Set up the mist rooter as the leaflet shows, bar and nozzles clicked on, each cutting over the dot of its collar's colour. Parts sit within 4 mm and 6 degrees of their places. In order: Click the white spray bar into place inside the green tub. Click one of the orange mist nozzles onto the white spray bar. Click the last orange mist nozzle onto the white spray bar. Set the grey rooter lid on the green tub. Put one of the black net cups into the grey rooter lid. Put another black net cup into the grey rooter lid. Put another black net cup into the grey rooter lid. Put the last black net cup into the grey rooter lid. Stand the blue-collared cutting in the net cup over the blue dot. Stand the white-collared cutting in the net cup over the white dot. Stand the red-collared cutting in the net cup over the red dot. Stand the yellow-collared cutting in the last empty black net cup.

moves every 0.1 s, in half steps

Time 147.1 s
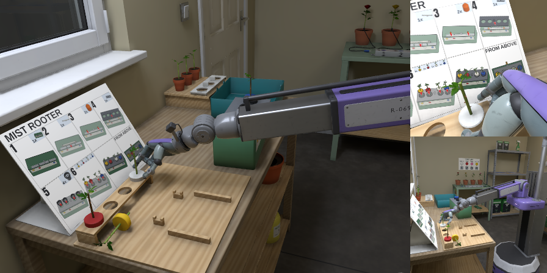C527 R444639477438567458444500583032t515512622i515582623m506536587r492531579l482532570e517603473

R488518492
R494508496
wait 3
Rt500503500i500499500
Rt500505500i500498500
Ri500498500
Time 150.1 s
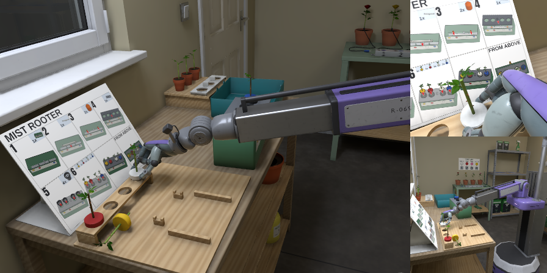C527 R442637477438567458444500583021t514516622i516572623m507532573r492528566l484530558e515602472

R526434519500512500500t502513498i501486498m500501498r499500497l500501499
R546444534500524500500
R563460549500532500500
R571470558500536500500
R574472559500538500500
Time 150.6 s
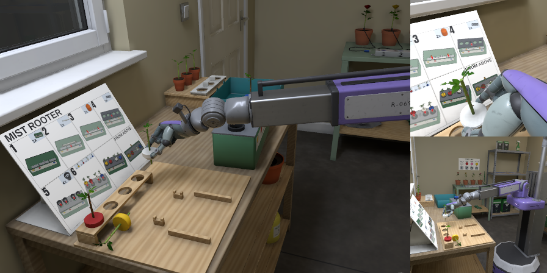C527 R454625486431567472463500593021t515516622i515572623m507532571r492528564l483531556e526591472

R574472559500540500500
R574472559500540500500
R572472560500540500500
R572472560500540500500
R570474559500540500500
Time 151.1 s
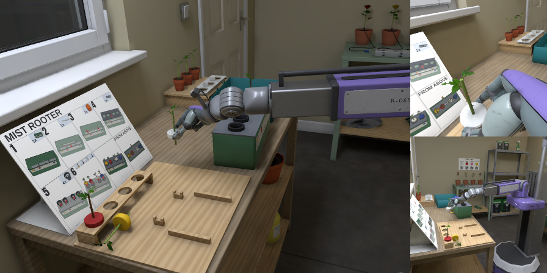C527 R472618502425567497496501600021t515516622i515572623m507532571r492528564l483531556e538585472

R570474559500540500500
R570474561500540500500
R570474559500538500500
R568476560500538500500
R569476562500540500500
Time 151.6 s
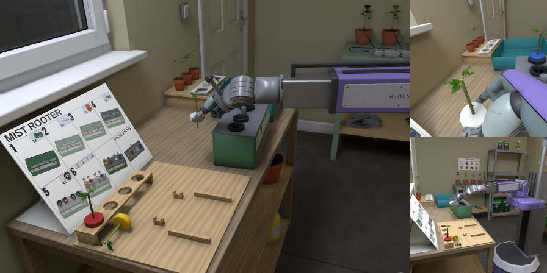C527 R490612518428566521529501596021t515516622i515572623m507533571r492528564l483531556e545580475

R568478560500540500500
R566480556499540498500
R567482558499540498500
R570484559500540500500
R573484562500540500500
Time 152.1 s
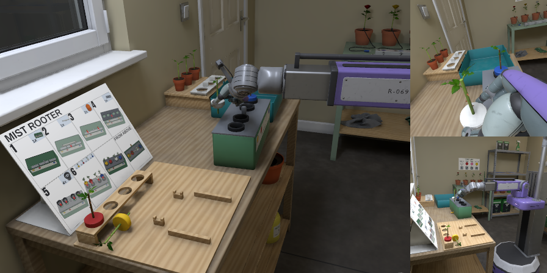C527 R508607533439566544560502580021t515516622i515572623m507533571r492528564l483531556e548576481

R576486563499540498500
R576488563499540498500
R573492557500538500500
R563496549500538500500
R550500539499534498500
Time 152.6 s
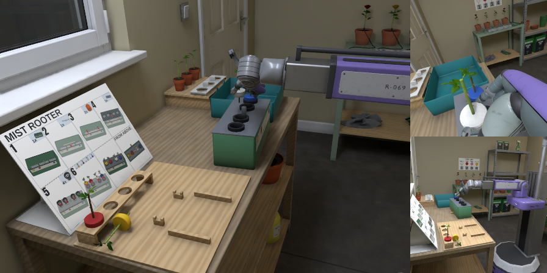C527 R527604548457567561583503556021t515516622i515572623m507533571r492528564l483531556e550574491

R535512530499522498500
R527522521
R516516511t500514497m500500499r500501498
R507506506
hold
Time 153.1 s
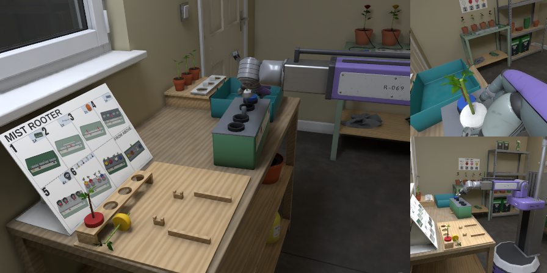C527 R532607553463567564588502548021t515516622i515572623m507533570r492529564l483531556e551576496

hold
R502498499
hold
hold
R502500499
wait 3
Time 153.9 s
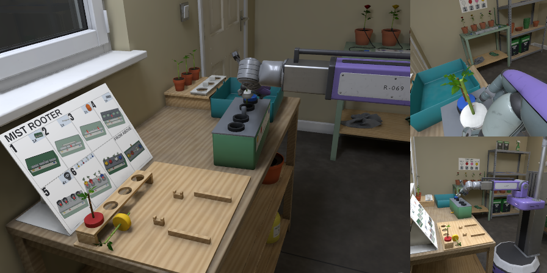C527 R532608552463567564588502548021t515516622i515572623m507533570r492529564l483531556e551576495

R503516501503502501500
R503532503
R503540501
R503536501
R502528499
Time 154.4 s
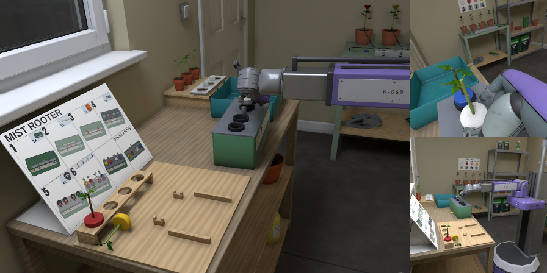C527 R533615553464566566588502547021t515516622i515572623m507533570r492529564l483531556e551583495

R503520501
hold
R503502501
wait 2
R502500499t501507499i501493499r500500499
R502502499t500501500i500501500r500500501l501500500
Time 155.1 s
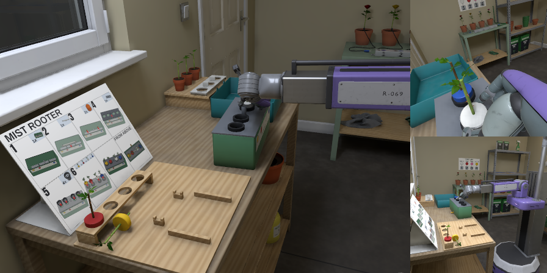C527 R533618553464566566588502547022t515516622i515572623m507533570r492529564l483531556e551585495

Rt500499500r499500500l499500500
Rr500500499l499500500
Rt500499500i501500500r500500499l500500501
Rt500499500i500501500m500500501r500500501
Rt500495500i500505500m500500502l501500502
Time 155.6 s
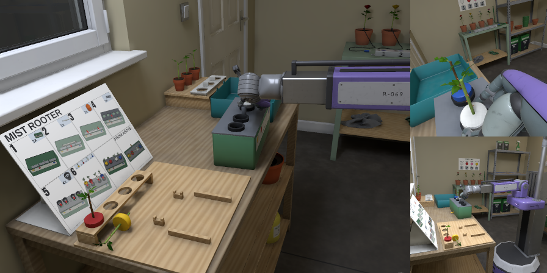C527 R533618552464566566588502547025t515514622i516574623m507533570r492529564l482531556e551586495

Rt500493500i499510500m500501508r500500503l501499505
Rt500493500i500511500m500501506r500502509l500499508
Rt500497500i500507500m499502510l500500506
Rm499503510r499501506l500501505
Rt501502500r499501505l500502507
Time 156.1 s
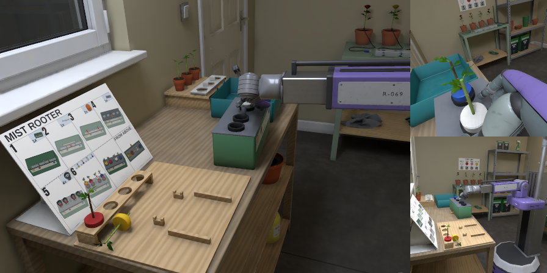C527 R533618552464566566588502547038t515507622i515585623m506534581r492530574l483531564e551586495

R502496499i500498500m500502505r499501504l499502507
R505482487t500505500i500497500r500501503
R506464469500498500500i500495501r500501500
R490460448500490500500t500499500i500499500m500500501r501500500
R468468433500480500500t500501500
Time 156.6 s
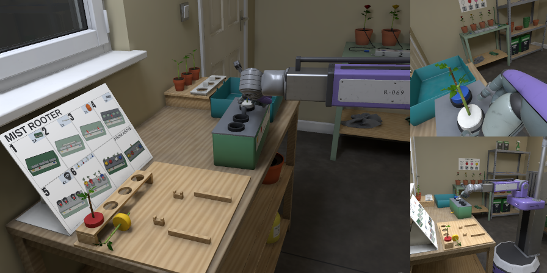C527 R532613547462566565587502549033t515511622i515582623m506536586r491532578l481533570e552581490

R446478423499470498500i500497500r500500499l501500500
R437484421501466497500t500507499i500492500m500499497r500499497l501499498
R430486420501462497500t501511499i501487500m500498496r500499496l502499496
R430488421499464498500t500500499i500504500m500500501r500500501l500500501
R429490418498462496500t500496501m500501502
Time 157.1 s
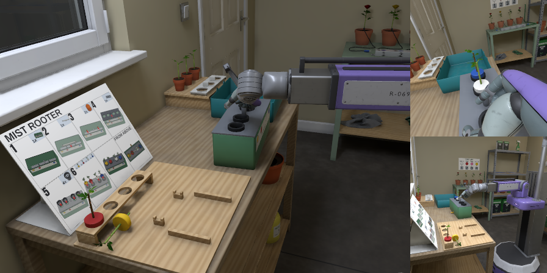C527 R515609526447567551569500572021t516518621i516573623m506535584r492531576l482532568e549578474

R429492418499462498500t499494501
R430494420499462498500
R428498420499462498500
R427500419499462498500
R427502419499460498500r500500499
